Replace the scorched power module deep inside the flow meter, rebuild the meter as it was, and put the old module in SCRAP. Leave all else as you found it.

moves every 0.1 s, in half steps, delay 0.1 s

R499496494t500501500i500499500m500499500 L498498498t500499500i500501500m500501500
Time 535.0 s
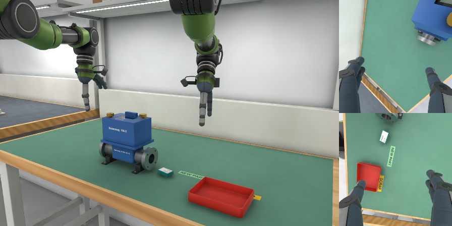C512 R532546464500600500523500597126t500425646i512574647m488574647e515460402 L425536512511588546480548414126t500575645i512426647m488426647e403473416

R491494507508492503500t500509500i500491500m500491500 L503498488499510506500t500491500i500509500m500509500
R481490528517478506500t500512500i500488500m500488500 L511496473498528514500t500488500i500512500m500512500
R463490544529460509500t500511500i500489500m500489500 L522496450497550524500t500489500i500511500m500511500
R448494552537444512500t500508500 L530496433496568534500t500492500i500506500m500506500
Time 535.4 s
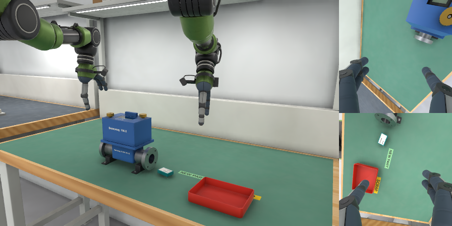C512 R530545467498600506516495599112t500435646i512563647m488563647e514461401 L427536509511589545469546417112t500565646i512436647m488436647e404474415

R436498547541432515500 L537496422496582538500t500496501
R431498539541426515500i500498500m500498500 L540496416496588540500t500498500i500503500m500503500
R429498524539424510500i500499500m500499500 L538498416496592538500t500497500
R426498512535422508500t500507501i500494501m500494501 L538498416496594536500t500491501i500507501m500507501
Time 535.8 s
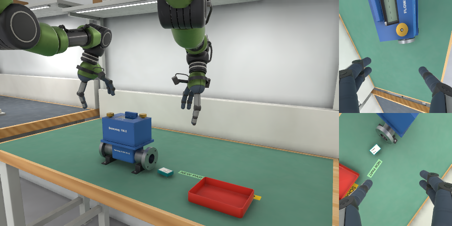C512 R519545476482595525477472593102t500440646i512560647m488560647e509469396 L433536496511592537425532443102t500560646i512441647m488441647e408480406

R428496498532422504500t500502500i500497500m500497500 L538498416496594534500t500500499i500501500m500501500
R429494488530420501500t500504500i500497500m500497500 L538496416496594532500t500494500i500506500m500506500
R434494476528420497500t500509500i500493500m500493500 L538496416495596530500t500502499i500499499m500499499
R437492469527420495500t500501500i500499500m500499500 L538496416495596528500t500494500i500504500m500504500
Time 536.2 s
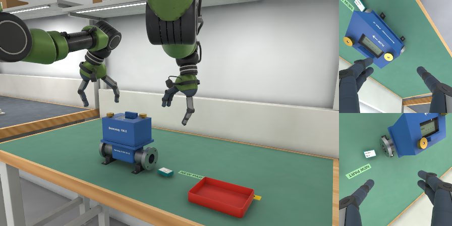C512 R505544476465589530435454560091t500446646i512555647m488555647e502480384 L441535480511596527401511501091t500554646i512446647m488446647e409489389

R442490459525420491500t500496499i500502499m500502499 L538498416495596526500t500503500i500498500m500498500
R447488454524418487500 L538498416496598522500i500498500m500498500
R454488446522418482500 L537498418494598519500
R460486443520420480500i500501500m500501500 L537496418494598517500
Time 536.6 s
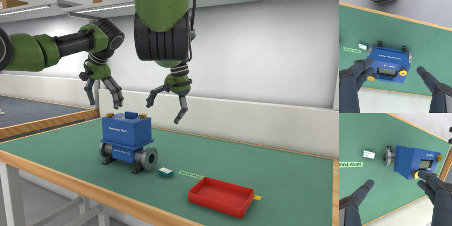C512 R495543468458587523413454515096t500443646i512556646m488556646e498488371 L448535465510598517418499557095t500557646i512444647m488444647e405494376

R469486438517422476500 L537498418494598513500
R475484433517422474500 L538498416495600511500
R484484428516422470500 L538498416495600509500
R491482422514424465500 L537498418495600508500
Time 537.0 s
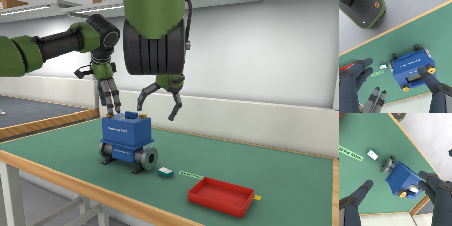C512 R491541459462591514410466473097t500443645i512557647m488557647e496492361 L454535452510599509458496591096t500557646i512444647m488444647e400496368

R499482419512426463500 L537502418496598504500
R505480416511428459500 L537506420494596501500
R511484417508436461500 L532510429494586499500
R513488419506446464500 L526510445496570500500
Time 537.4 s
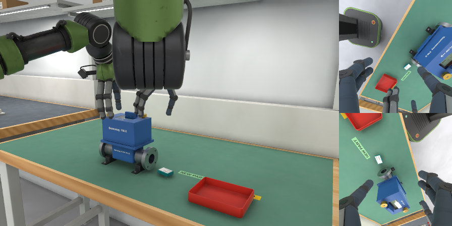C512 R491537444479597508426489433097t500443645i512557647m488557647e495496346 L460535438509600500516499599096t500557646i512444647m488444647e394498360

R513494439503462476500 L516508464498546498500
R506498466500480486500 L508504481
hold
R500500498
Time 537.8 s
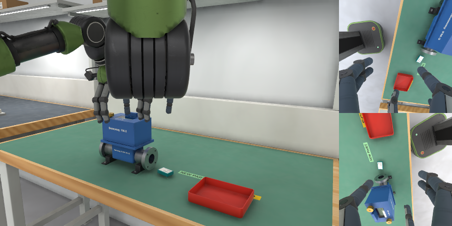C512 R493536435492599506442500419097t500443645i512557647m488557647e495498333 L463537431509599496542499591096t500557646i512444647m488444647e391498357

L498500500498500500500
hold
hold
hold
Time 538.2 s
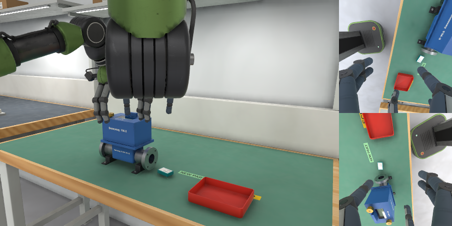C512 R493537435492600506442500419097t500443645i512557647m488557647e495498333 L463537432510599495542500591096t500557646i512444647m488444647e391498357

hold
hold
R498498498 L498498496
R496498496
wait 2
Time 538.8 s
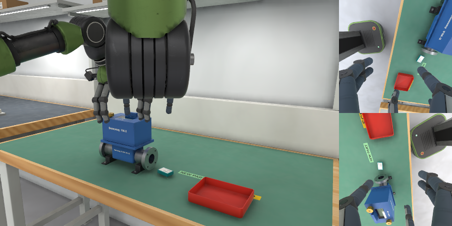C512 R493537435492599506441500419097t500443645i512557647m488557647e495498333 L463537431510599495542500591096t500557646i512444647m488444647e391498357

hold
hold
B501501500
B504506497
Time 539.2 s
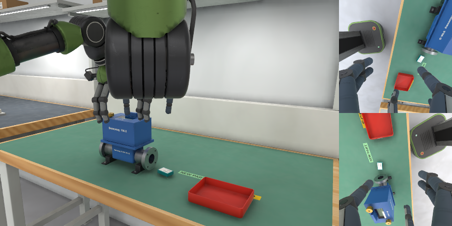C512 R493536435492599506441500419097t500443645i512557647m488557647e495498333 L463537431510599495542500591096t500557646i512444647m488444647e391498357

R500500500 B511515492
B518525487
R493500505500500500500 B525535483
B531543479
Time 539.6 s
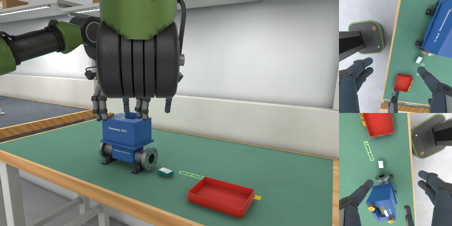C512 R491536439492599507439500421097t500443645i512557647m488557647e491498337 L461536436509599495544500590096t500557646i512444647m488444647e388498363

B536548476
B539551474
B540553473
B539553473
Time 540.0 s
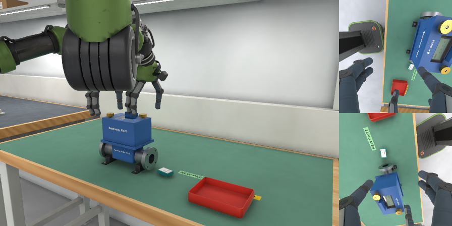C512 R482536456492599507434500425097t500443645i512557647m488557647e477498352 L452537456509599494551500586096t500557646i512444647m488444647e375498385

B537550474
B534546476
B530540479
B524532484
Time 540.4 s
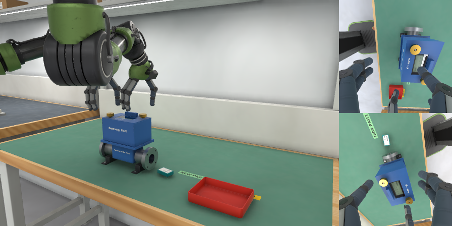C512 R475537473493599507428500430097t500443645i512557647m488557647e462498369 L445537474509599494557500582096t500557646i512444647m488444647e363498411

B516523489
B509513493
hold
hold
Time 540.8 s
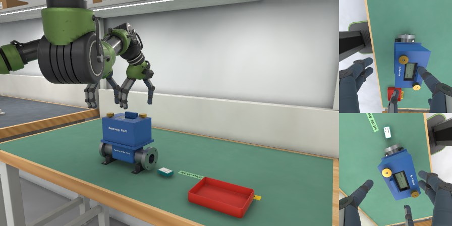C512 R473537479493599507426500432097t500443645i512557647m488557647e455498378 L443537482509599493559500580096t500557646i512444647m488444647e358498423

hold
hold
hold
hold
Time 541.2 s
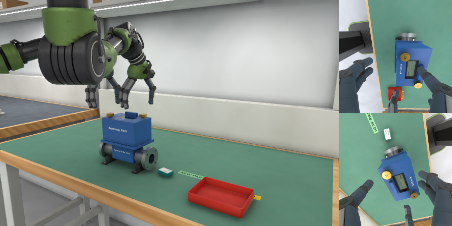C512 R474536478493599508426500432097t500443645i512557647m488557647e455498378 L444537481508599494559500580096t500557646i512444647m488444647e358498423

hold
hold
hold
hold
